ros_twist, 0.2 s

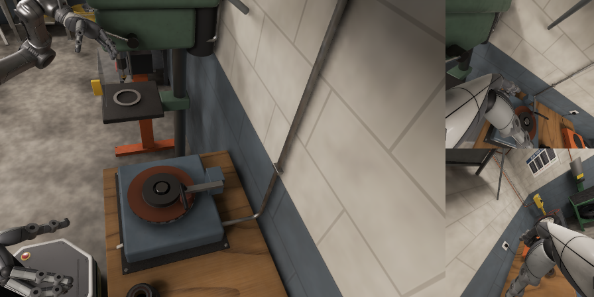R 447 -421 435, 92 6 -38, 4 -100 -5, 104, tips 9 -10 133, 25 112 135, 7 113 135, -11 113 131. L 525 258 466, 15 -91 -39, -88 -31 36, 104, tips 9 10 133, 25 -112 135, 6 -113 135, -11 -113 131. Camera 612 -715 998, 27 63 -73, 95 -29 10

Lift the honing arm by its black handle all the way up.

right_twist: {linear: {x: -0.002, y: -0.001, z: 0.001}, angular: {x: 0.00, y: 0.00, z: 0.00}}
right_gripper: {position: 0.104}
right_thumb: {thumb_x: 0.000, thumb_y: 0.000, thumb_z: 0.000}
right_index: {index_x: 0.000, index_y: 0.000, index_z: 0.000}
right_middle: {middle_x: 0.000, middle_y: 0.000, middle_z: 0.000}
right_ring: {ring_x: 0.000, ring_y: 0.000, ring_z: 0.000}
left_twist: {linear: {x: 0.003, y: -0.001, z: 0.002}, angular: {x: 0.00, y: 0.00, z: 0.00}}
left_gripper: {position: 0.104}
left_thumb: {thumb_x: 0.002, thumb_y: -0.012, thumb_z: 0.003}
left_index: {index_x: 0.000, index_y: -0.007, index_z: -0.002}
left_middle: {middle_x: 0.000, middle_y: 0.000, middle_z: 0.000}
left_ring: {ring_x: 0.000, ring_y: 0.000, ring_z: 0.000}
